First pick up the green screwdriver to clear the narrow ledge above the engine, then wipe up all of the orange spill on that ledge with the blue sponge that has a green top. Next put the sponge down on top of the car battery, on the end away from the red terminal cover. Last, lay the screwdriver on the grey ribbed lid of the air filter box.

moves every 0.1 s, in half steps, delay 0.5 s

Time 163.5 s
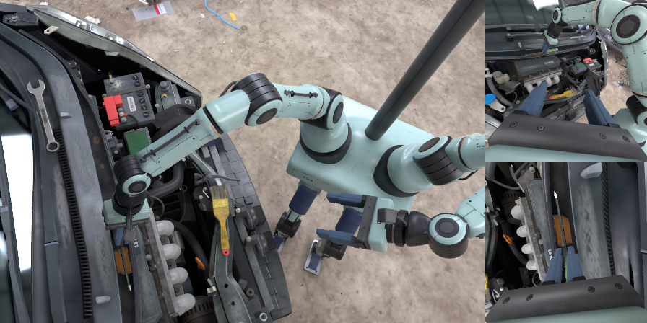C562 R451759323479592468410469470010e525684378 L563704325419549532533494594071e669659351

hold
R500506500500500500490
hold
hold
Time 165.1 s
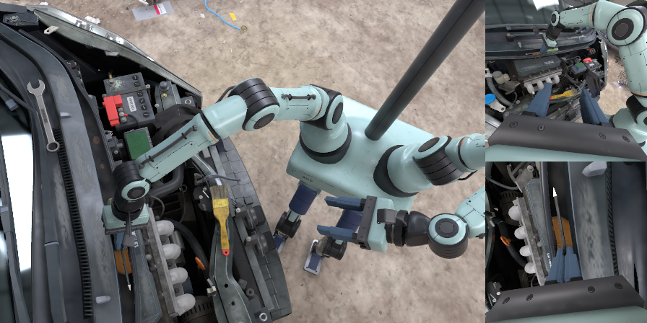C562 R451759322479592467410469470005e525683378 L563704325419549532533494594055e669659351

R609480540487448506500 L432562531491500470500
R610488542487448506500 L430562530491500470500
R612492544487450504500 L429562532489500470500
R612494546489450504500 L429562532489500470500
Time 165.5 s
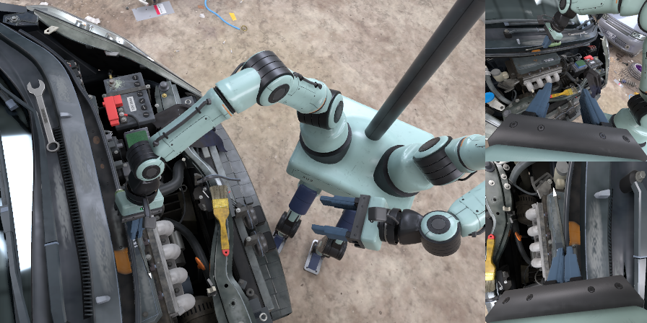C562 R462748326483590460416466457005e531673389 L560707326421553531533493594055e667660349

R612496546487448504500 L431562533489498470500
R612498546487448506500 L432562531489498470500
R612498546487448506500 L434560531489500470500
R602498542489454506500 L438556528491500472500
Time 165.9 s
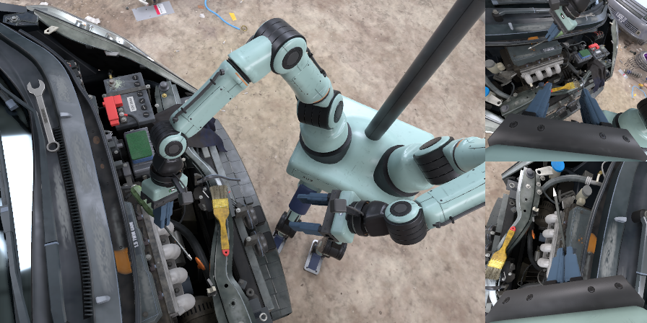C562 R481744332494586450434459438005e539664407 L549717331432567529532492594055e654661344

R587498538491460505500 L449546523492500476500
R559500525493472503500 L465532516
R534500514
hold
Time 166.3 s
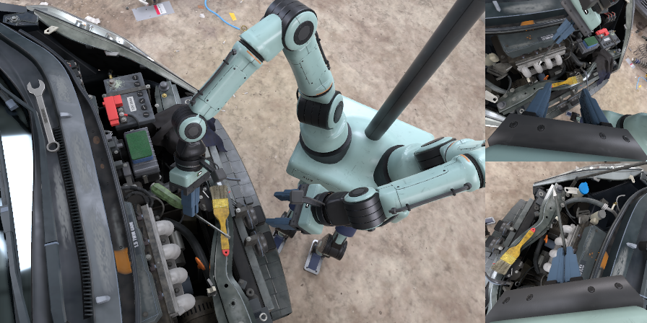C562 R497743340506583444453453425005e544661419 L538727336443579525531492595055e639663343

hold
hold
hold
L487518506500500500492
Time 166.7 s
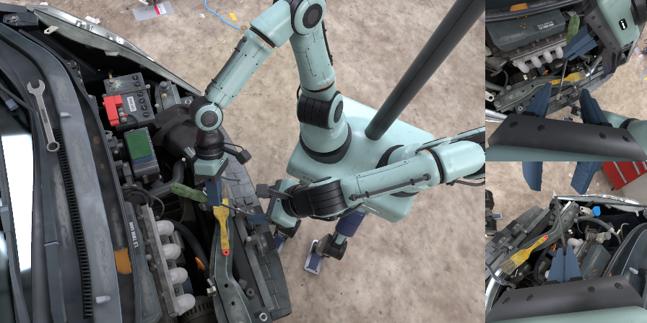C562 R510743345515580442470448420005e548660426 L530734339454586522530492595055e628666344

L474534510500502500485
L461552513
L459556515500502502500
L465544512
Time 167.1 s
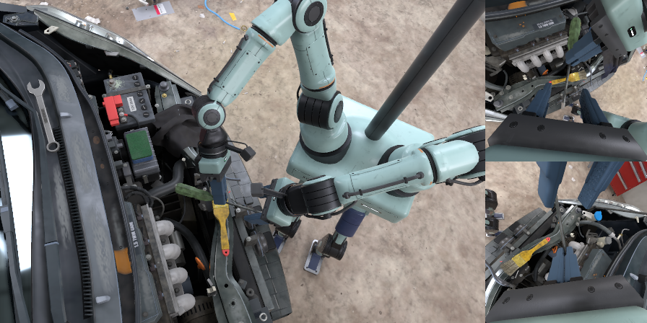C562 R511743345517580442471448420005e548660426 L530734339454586521530492595055e628666344

L478528508
hold
hold
hold
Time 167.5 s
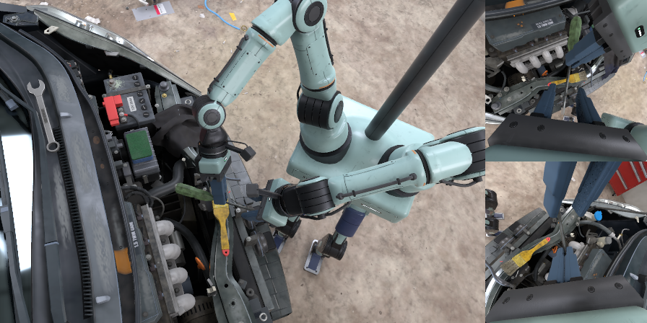C562 R511743345516580442471448420005e548660426 L526739341454586522530492595040e622668344

L500502500500500500460
hold
hold
L500500498
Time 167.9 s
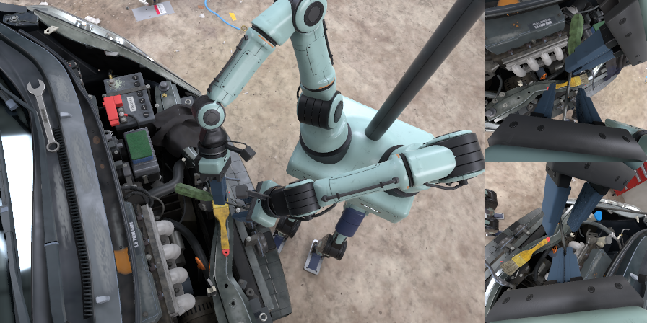C562 R511743345516580442471448420005e548660426 L523743342453586522531493595040e620670344

hold
hold
R500500502500498500540
R500500502500498500540 L500500498500500500500
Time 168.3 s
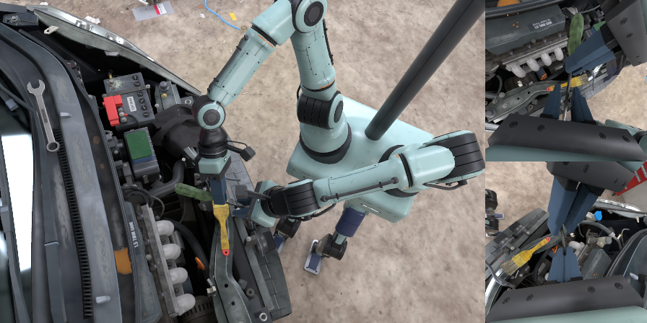C562 R511743345516580442471447420005e548660426 L522744342453586522531493595005e620670344

R500500502500500500530
R500500500
hold
hold
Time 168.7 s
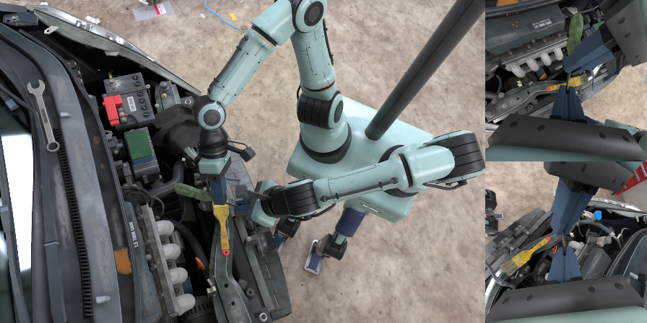C562 R511743345516580442471447420005e548660426 L523744342453586522531493595005e620670344

R501486508 L513498496
R500464524 L537496486
R489450549501502496503 L570494474
R476452579499508492500 L598494461502502500500
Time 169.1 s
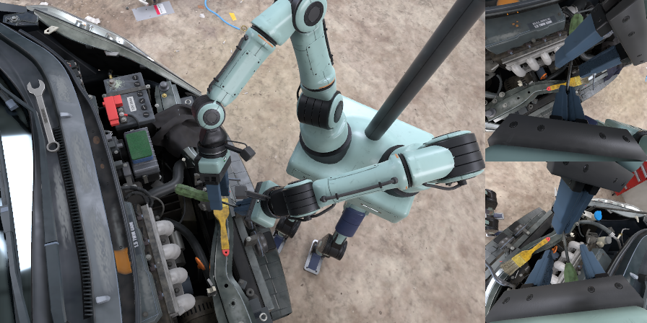C562 R511743345516580442471447420052e548660426 L523744342454586522531493595005e620670344

R456478598500514486503 L615498447500504500500
R438512609500520480500 L621502436500506500500
R428542609498524475504 L620504428500508500500
R422558608499526473500 L618506421500508500500
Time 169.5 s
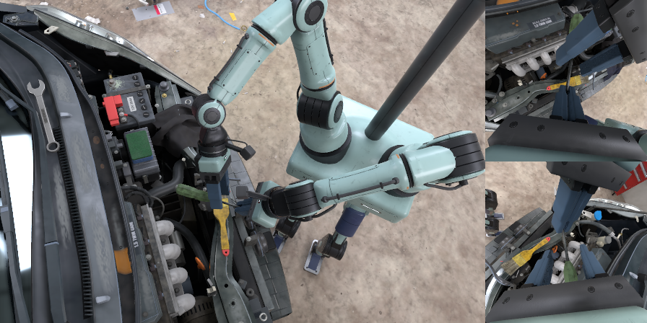C562 R511741347516580442471447420053e550660429 L525744341454586522531493595005e623669343

R420564608499528473504 L614508417500510500500
R418566607499528473500 L613510414500510500500
R418568609499528473504 L611512414502510500500
R418568609499528473500 L611512414502510500500
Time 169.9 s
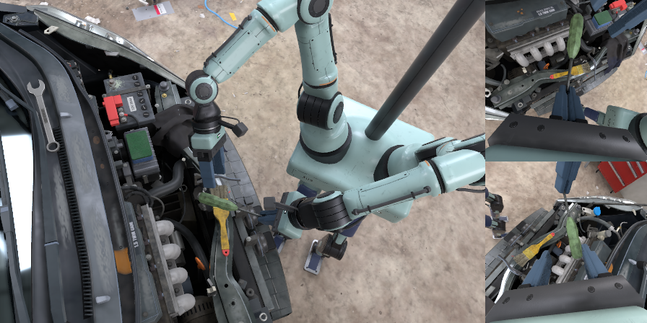C562 R506737359517579441464449422058e552660433 L539743335454586522532493594005e634665341

R418568609499528473504 L611512412502510500500
R418566607499528473500 L613512412500510500500
R418568607499528473504 L608510418500510500500
R420568608499528473500 L596510428500510500500
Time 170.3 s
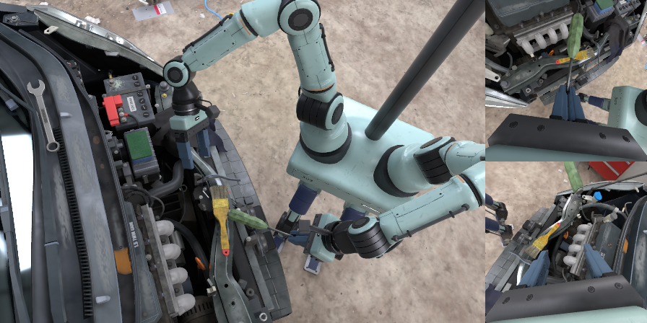C562 R492747377520575437444456430070e541663419 L559745321455586525537493593005e648664337

R418570607499528473504 L573506444
R418572605499528473500 L545504465
R413578590499528471500e416636570
R407586569499530471500e433638582
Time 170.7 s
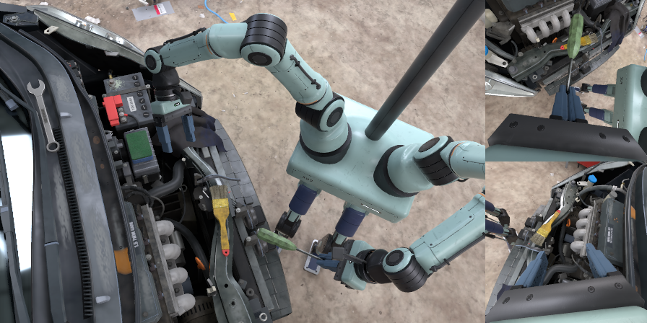C562 R479757394522572434429465439078e522676406 L576746308457586528542492590005e655665335

R408588540499528473500
R415584511498526477500
R434566494499520484500
R459542489500514490500
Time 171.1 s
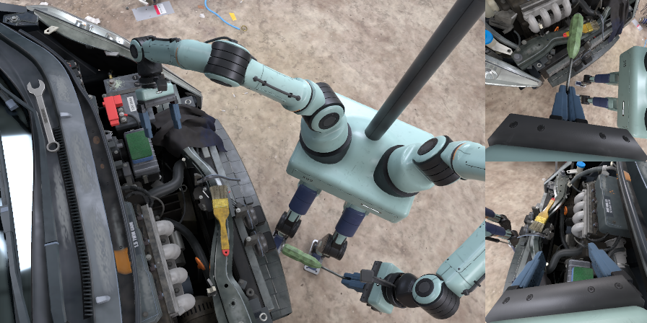C562 R467767409522568430417476450082e506696411 L587747300458586529545492589005e657666334

hold
hold
hold
R498500500500500500500
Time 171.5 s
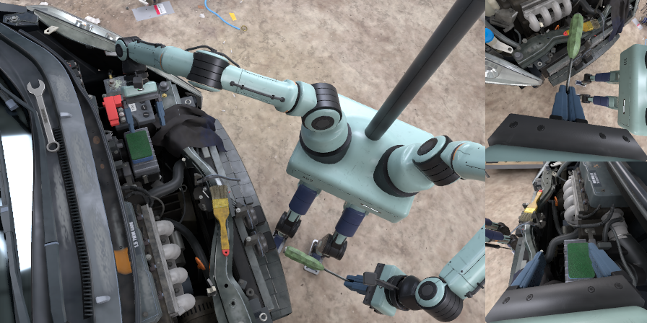C562 R455779416522565427409487461082e499712420 L588748299458586529545492589005e657666334

hold
hold
hold
hold
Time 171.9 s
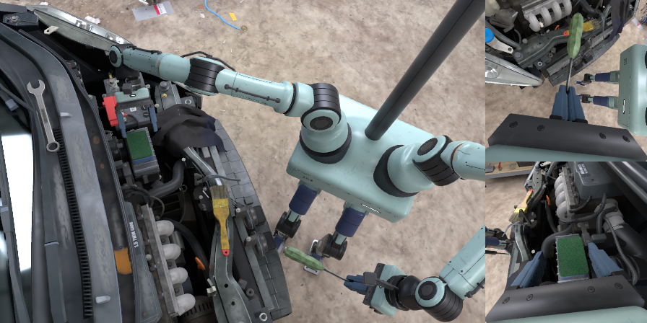C562 R450784415520564426406491467082e498719422 L588748299458586529545492589005e657666334

R496520489
R490540478
R490558466
R491566462
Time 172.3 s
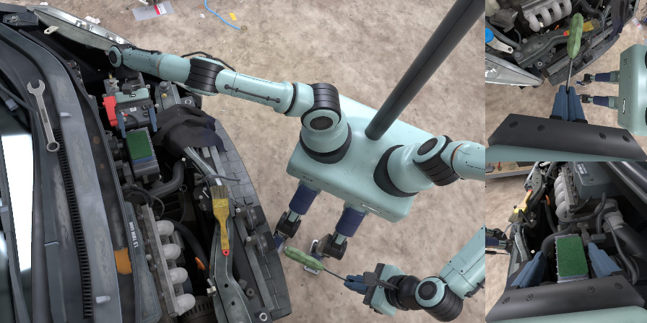C562 R449784415520564426406491467082e498720423 L588748299458586529545492589005e657666334

R496560465
R501548474
R503530484
R501516492
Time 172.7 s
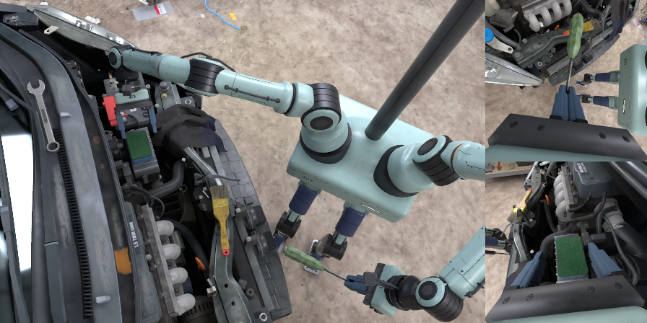C562 R449787413521564426406491467082e497722422 L588748299458586529545492589005e657666334

hold
hold
hold
R500500500500500500460
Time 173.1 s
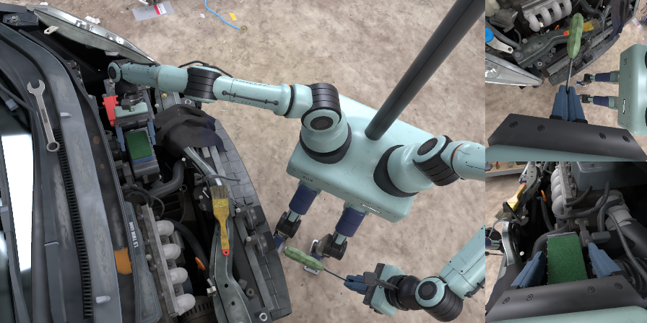C562 R448795408521564426406491467082e496726421 L588748299458586529545492589005e657666334

R500500500500500500460
R500500500500500500475
hold
hold
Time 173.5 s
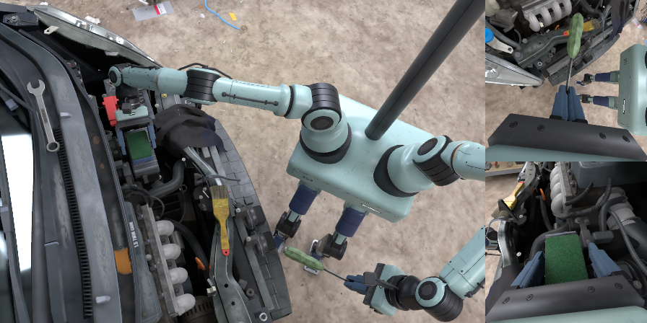C562 R448797407520564426406491467082e496727420 L588748299458586529545492589005e657666334

hold
R511482504503496505500
R523460506506492511500
R538430501513484521500
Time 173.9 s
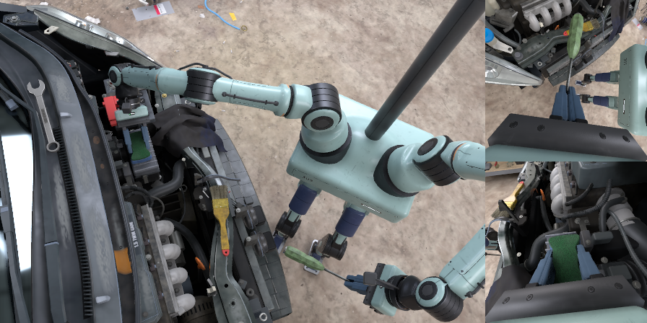C562 R448797407520564426406491467042e496727420 L588748299458586529545492589005e657666334

R544410490516478527500e534364435
R546406470520474534500e546356425
R541410454522472536500
R537418442522470538500
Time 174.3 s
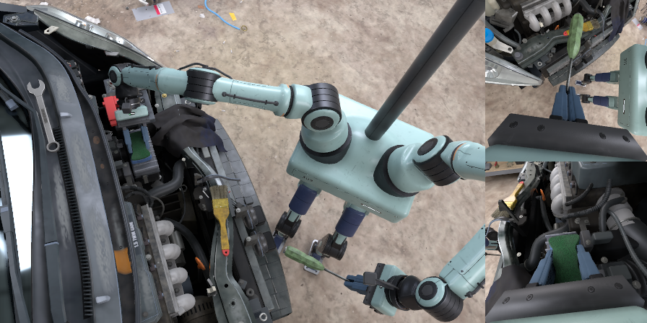C562 R449796408520565426406491466042e497724419 L588748299458586529545492589005e657666334

R534422437522468538500
R532424435522468538500
R530426432522468538500
R528428432523470541500
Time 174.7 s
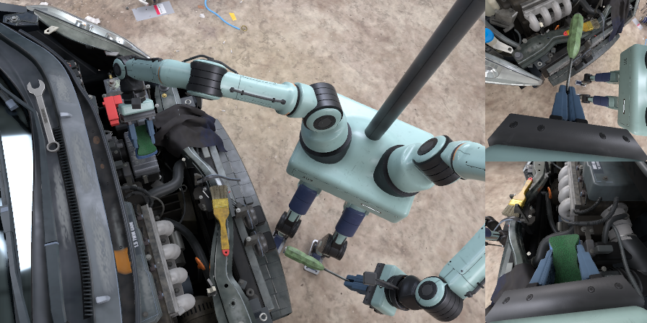C562 R455784406518573434413481455042e502703409 L588747299458586529545492589005e657666334

R526430432523470541500
R523432429523470541500
R517436428522470538500
R512440423522470538500
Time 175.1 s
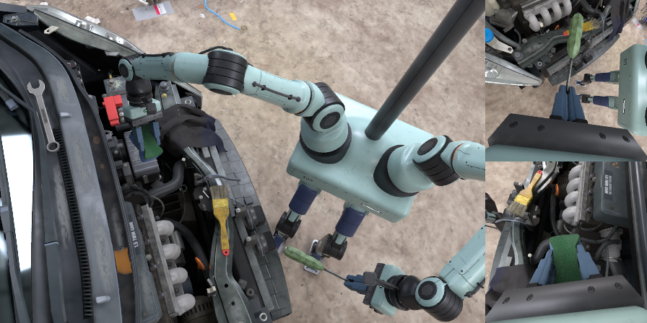C562 R460772396511583445426470440042e515684402 L588748299458586529545492589005e657666334

R506444420522468538500
R502448417521468540500
R497454414521468540500
R491458411521470540500
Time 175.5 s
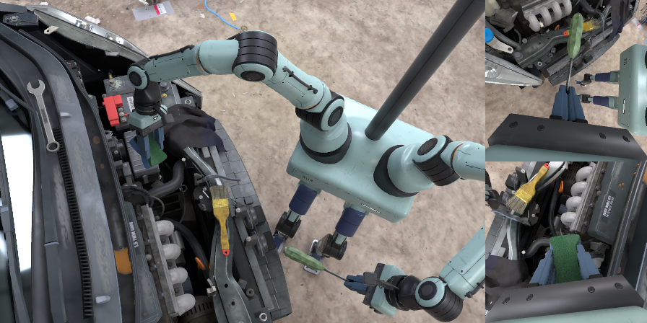C562 R464761386500590457444464425042e530670404 L588748299458586529545492589005e657666334

R486464406521470540500
R481470403523470541500
R475476400523470541500
R471482399523470541500
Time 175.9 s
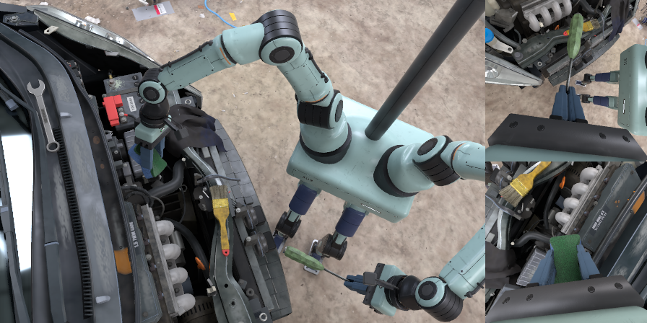C562 R465754376490593465462464415042e537665408 L588748299458586529545492589005e657666334

R465486398521470540500e510510410
R464492396521468540500e512516400
R460494393521468540500e512522397
R460494393523468541500
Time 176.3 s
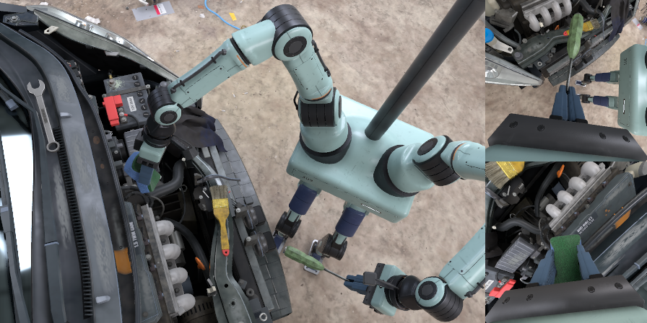C562 R463747360473593474486470406042e540663406 L588748299458586529545492589005e657666334

R460494395523470541500
R464494402520474536500
R470494416517478531500
R480496442511484520500
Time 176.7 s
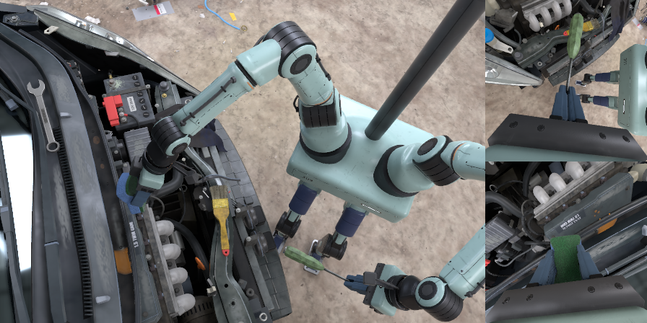C562 R459745345458588479507480402042e542665393 L588747299458586529545492589005e657666334

hold
hold
R498500498500498502500
hold
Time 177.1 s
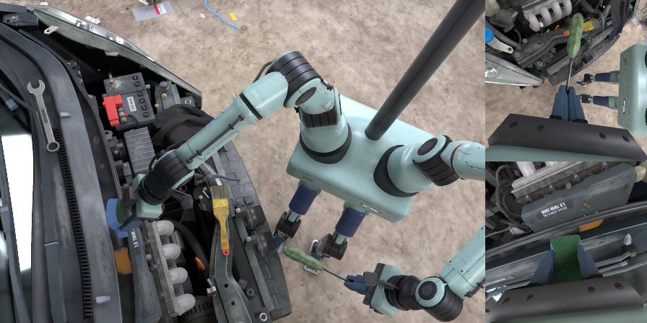C562 R453745331445581481523493403042e543669381 L588748299458586529545492589005e657666334

hold
hold
R500520500
R502540500
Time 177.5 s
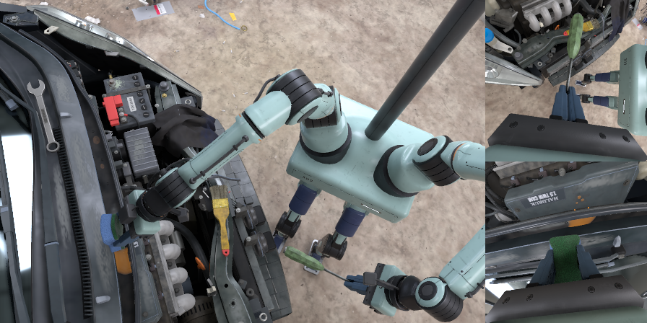C562 R451744324439577481530500405042e544672375 L588748299458586529545492589005e657666334

R502562500
R502570500
R503564494
R506556487500502500500
